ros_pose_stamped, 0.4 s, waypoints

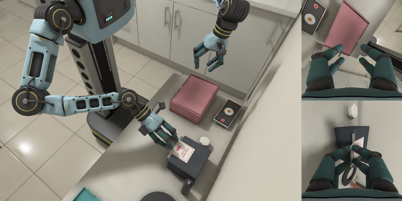R 554 -259 82, 82 -1 -57, 57 -1 82, 0, tips 19 -5 130, 19 8 131, -19 8 130, -19 -5 130. L 511 44 204, -17 -21 -96, -83 -50 26, 38, tips 19 27 131, 19 -27 131, -19 -27 131, -19 27 131. Base. Camera 686 -555 755, -36 49 -80, 82 57 -2
right_pose: {position: {x: 0.5543, y: -0.2592, z: 0.0821}, orientation: {x: 0.630, y: 0.622, z: 0.326, w: 0.331}}
right_gripper: {position: 0.0000}
right_thumb: {thumb_x: 0.0186, thumb_y: -0.0050, thumb_z: 0.1304}
right_index: {index_x: 0.0186, index_y: 0.0078, index_z: 0.1312}
right_middle: {middle_x: -0.0186, middle_y: 0.0078, middle_z: 0.1303}
right_ring: {ring_x: -0.0186, ring_y: -0.0051, ring_z: 0.1301}
left_pose: {position: {x: 0.5109, y: 0.0440, z: 0.2038}, orientation: {x: 0.865, y: -0.483, z: -0.024, w: 0.137}}
left_gripper: {position: 0.0382}
left_thumb: {thumb_x: 0.0191, thumb_y: 0.0274, thumb_z: 0.1314}
left_index: {index_x: 0.0186, index_y: -0.0271, index_z: 0.1311}
left_middle: {middle_x: -0.0186, middle_y: -0.0268, middle_z: 0.1315}
left_ring: {ring_x: -0.0186, ring_y: 0.0272, ring_z: 0.1309}
base: {forward: 0.0000, left: 0.0000, turn_left: 0.000}

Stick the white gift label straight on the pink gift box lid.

right_pose: {position: {x: 0.5342, y: -0.2333, z: 0.1484}, orientation: {x: 0.631, y: 0.622, z: 0.324, w: 0.331}}
right_thumb: {thumb_x: 0.0185, thumb_y: 0.0016, thumb_z: 0.1274}
right_index: {index_x: 0.0186, index_y: -0.0074, index_z: 0.1245}
right_middle: {middle_x: -0.0186, middle_y: -0.0035, middle_z: 0.1250}
right_ring: {ring_x: -0.0186, ring_y: 0.0041, ring_z: 0.1259}
left_pose: {position: {x: 0.5322, y: 0.0468, z: 0.2365}, orientation: {x: 0.930, y: -0.321, z: -0.005, w: 0.180}}
left_gripper: {position: 0.0383}
left_thumb: {thumb_x: 0.0192, thumb_y: 0.0273, thumb_z: 0.1314}
left_index: {index_x: 0.0186, index_y: -0.0269, index_z: 0.1314}
left_middle: {middle_x: -0.0186, middle_y: -0.0266, middle_z: 0.1317}
left_ring: {ring_x: -0.0186, ring_y: 0.0276, ring_z: 0.1311}
base: {forward: -0.0001, left: -0.0002, turn_left: 0.000}
